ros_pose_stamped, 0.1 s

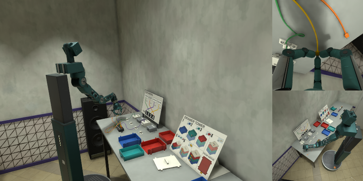R 602 95 49, 27 4 -96, 35 93 14, 11, tips 0 -15 136, 13 7 136, -10 6 135. Base. Camera -775 -1511 825, 71 67 -23, 68 -73 -6
pose: {position: {x: 0.6016, y: 0.0954, z: 0.0487}, orientation: {x: 0.185, y: 0.973, z: 0.047, w: 0.132}}
gripper: {position: 0.0113}
thumb: {thumb_x: 0.0000, thumb_y: -0.0152, thumb_z: 0.1358}
index: {index_x: 0.0126, index_y: 0.0073, index_z: 0.1360}
middle: {middle_x: -0.0104, middle_y: 0.0060, middle_z: 0.1349}
base: {forward: 0.0000, left: 0.0000, turn_left: 0.000}

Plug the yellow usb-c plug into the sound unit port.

pose: {position: {x: 0.6006, y: 0.0953, z: 0.0736}, orientation: {x: 0.185, y: 0.973, z: 0.047, w: 0.132}}
gripper: {position: 0.0092}
thumb: {thumb_x: 0.0000, thumb_y: -0.0141, thumb_z: 0.1349}
index: {index_x: 0.0106, index_y: 0.0063, index_z: 0.1348}
middle: {middle_x: -0.0107, middle_y: 0.0060, middle_z: 0.1351}
base: {forward: -0.0001, left: 0.0000, turn_left: 0.000}
